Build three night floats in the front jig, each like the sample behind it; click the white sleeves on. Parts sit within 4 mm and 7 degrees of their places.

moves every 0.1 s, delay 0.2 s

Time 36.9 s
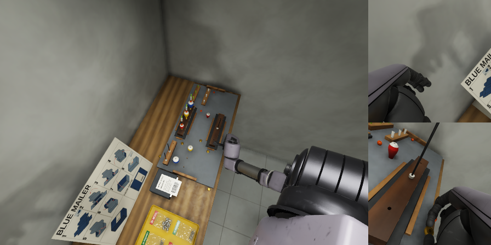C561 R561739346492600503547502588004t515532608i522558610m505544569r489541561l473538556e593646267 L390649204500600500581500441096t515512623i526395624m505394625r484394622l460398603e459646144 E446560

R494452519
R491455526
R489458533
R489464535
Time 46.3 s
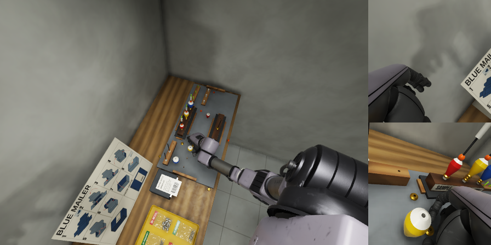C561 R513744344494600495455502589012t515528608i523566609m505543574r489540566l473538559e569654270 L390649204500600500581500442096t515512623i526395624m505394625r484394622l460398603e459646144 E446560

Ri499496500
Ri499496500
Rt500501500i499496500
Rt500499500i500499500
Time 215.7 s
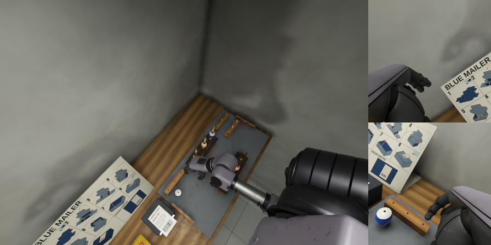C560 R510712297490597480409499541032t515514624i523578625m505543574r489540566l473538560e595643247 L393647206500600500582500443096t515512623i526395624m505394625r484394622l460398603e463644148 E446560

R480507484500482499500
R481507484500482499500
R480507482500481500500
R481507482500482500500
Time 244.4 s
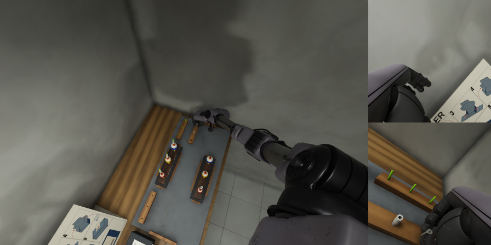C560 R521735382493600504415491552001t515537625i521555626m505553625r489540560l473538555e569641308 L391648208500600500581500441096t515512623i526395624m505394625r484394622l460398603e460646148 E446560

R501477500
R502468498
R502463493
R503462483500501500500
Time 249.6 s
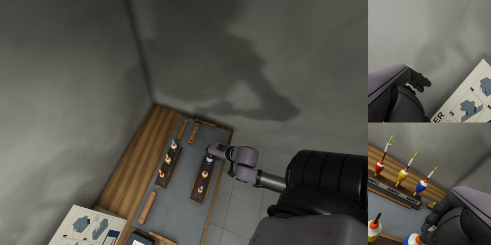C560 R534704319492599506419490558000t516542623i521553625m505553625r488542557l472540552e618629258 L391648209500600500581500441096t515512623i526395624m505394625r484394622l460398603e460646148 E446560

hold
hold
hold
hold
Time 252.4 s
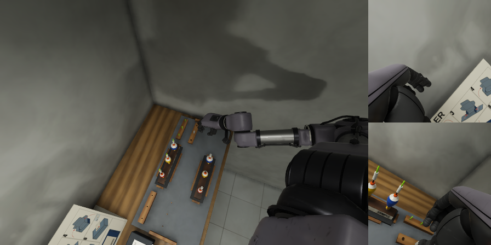C560 R526685346493600504415492552021t515529624i522564625m505565626r489540566l473538560e621610303 L391648208500600500581500441096t515512623i526395624m505394625r484394622l460398603e460646148 E446560

R490535531
R492541525500498500500
R494547518500498500500
R496547512501498500500
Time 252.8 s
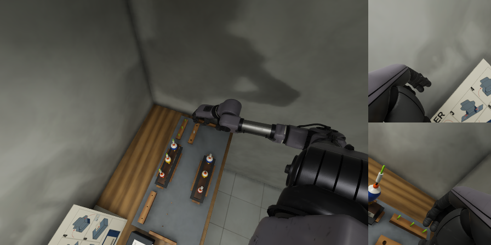C560 R521696363493600504412492547021t515529624i522564625m505565626r489540566l473538560e607627302 L391648208500600500581500441096t515512623i526395624m505394625r484394622l460398603e460646149 E446560

R498548507
R498548504501499500500
R499540502
R500529501
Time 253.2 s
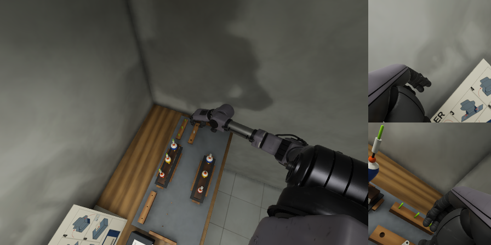C560 R519716369492600503411491545021t515529624i522564625m505565626r489540566l473538560e590639299 L391648208500600500581500441096t515512623i526395624m505394625r484394622l460398603e460646149 E446560

R501515500
hold
R501501500
hold
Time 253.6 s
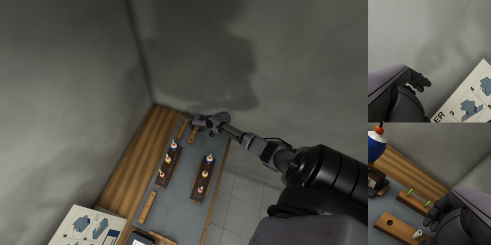C560 R518729370492600504411491544021t515529624i522564625m505565626r489540566l473538560e581643299 L391648208500600500581500441096t515512623i526395624m505394625r484394622l460398603e460646148 E446560

hold
R495504499
R491509498
R492513498
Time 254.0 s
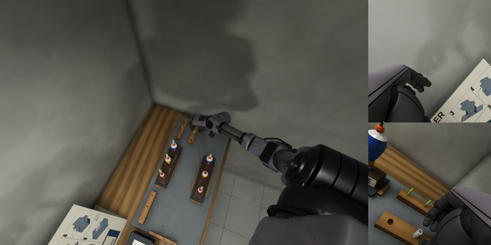C560 R518729370492600504411491544021t515529624i522564625m505565626r489540566l473538560e581643299 L391648208500600500581500441096t515512623i526395624m505394625r484394622l460398603e460646148 E446560

R498515499
R501510500
R501504500
hold
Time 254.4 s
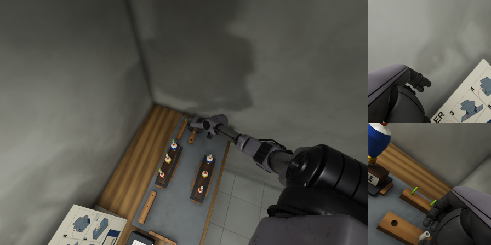C560 R516734369492600504411491544021t515529624i522564625m505565626r489540566l473538560e575645299 L391648208500600500581500441096t515512623i526395624m505394625r484394622l460398603e460646148 E446560

R500500500t500502500m500497499
Rt500505500i500497500m500494499
Rm500494500
Rt500505500i500497500m500495500
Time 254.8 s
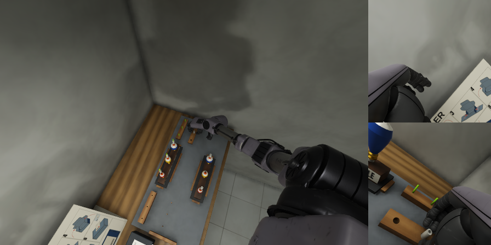C560 R516736369492600504411491544020t515530624i522564625m505564625r489540566l473538560e575645299 L391648208500600500581500441096t515512623i526395624m505394625r484394622l460398603e460646148 E446560

Rt500504500i500497500m500496500
Rt500504500i500497500m500495500
Rt500504500i500496500m500495500
Rt500504500i500496500m500495500
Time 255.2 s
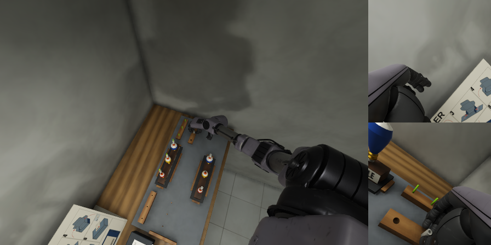C560 R516735369492600504411491544009t515535624i522561625m505558625r489540566l473538560e575645299 L391648208500600500581500441096t515512623i526395624m505394625r484394622l460398603e460646148 E446560

Rt500501500i500496500m500495500
Rt500499500i500496501m500500499
Rt501505499i500500499m500498499
Rt501509497i500500499m500498498r500500497l500500498
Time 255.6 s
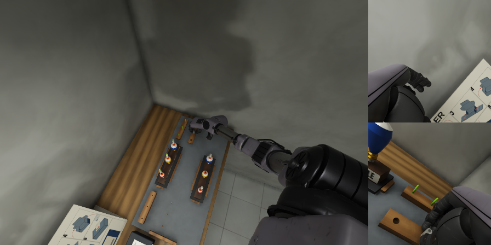C560 R516735369492600504411491544003t515537625i521557625m505553626r489540566l473538560e575645299 L391648208500600500581500441096t515512623i526395624m505394625r484394622l460398603e460646148 E446560

hold
Rt500506498i500498499m500497499r500500497l500500497
Rt500504499r500501497
Rl500500498
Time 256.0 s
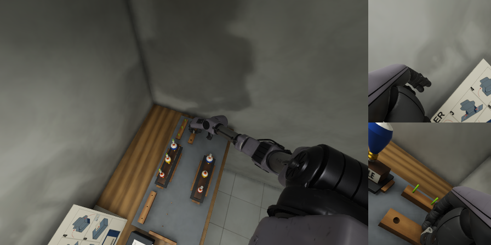C560 R516736369492600504411491544002t515539624i521558625m505554625r489540563l473538558e575645299 L391648208500600500581500441096t515512623i526395624m505394625r484394622l460398603e460646148 E446560

Rl500501498
hold
hold
R500489500
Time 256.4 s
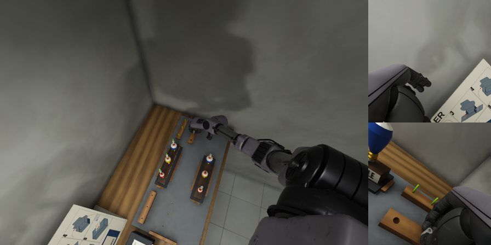C560 R516736369492600504411491544002t515538624i521557625m505553626r489541561l473538555e575645299 L391648208500600500581500441096t515512623i526395624m505394625r484394622l460398603e460646148 E446560

R500477500
R501467497
R501462491t500506499r500500499
R503461479500499499500t500506498m500497498l500500499
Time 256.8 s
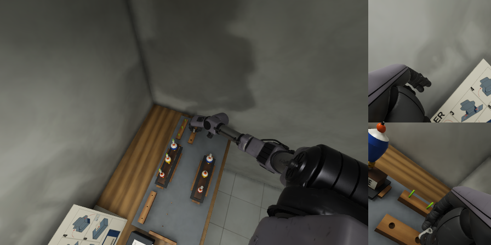C560 R516727369492600504411491544002t515538624i521557625m505553626r489541561l473539555e582644297 L391648208500600500581500441096t515512623i526395624m505394625r484394622l460398603e460646148 E446560

R505463468r500501499
R507468460499500499500i500497499r500501499
R507474456
R507478453500500499500
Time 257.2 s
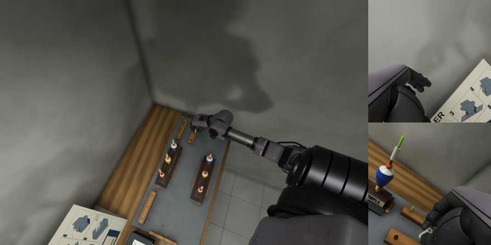C560 R517712359493600504410492544001t515539624i521557625m505553625r488541560l473539554e594640293 L391648208500600500581500441096t515512623i526395624m505394625r484394622l460398603e460646148 E446560

R508481451500500499500
R508483450
R508484450499500499500
R508485448
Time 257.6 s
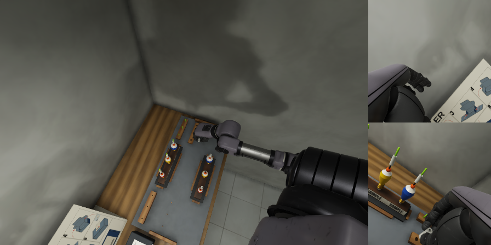C560 R521703339495600505411493544001t515539624i521557625m505553625r488542559l473539554e608636282 L391648208500600500581500441096t515512623i526395624m505394625r484394622l460398603e460646148 E446560

R508486449499500499500
R508488450500499498500
R508489451
R506493459499500499500
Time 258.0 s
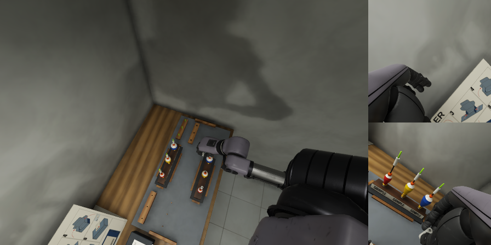C560 R525695314497600505410495544001t515539624i521557625m505553625r488542559l473539554e614634257 L391648208500600500581500441096t515512623i526395624m505394625r484394622l460398603e460646148 E446560

R505496470
R502498484
hold
R500500500
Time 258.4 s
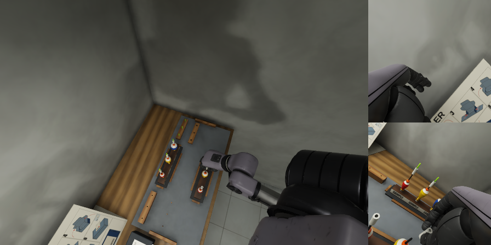C560 R527693301498600504410496544001t515539624i521557625m505553625r488542559l473539554e611632239 L391648208500600500581500441096t515512623i526395624m505394625r484394622l460398603e460646148 E446560

hold
R500501500500500499500
R498502500498500496500
R496504499497500494500
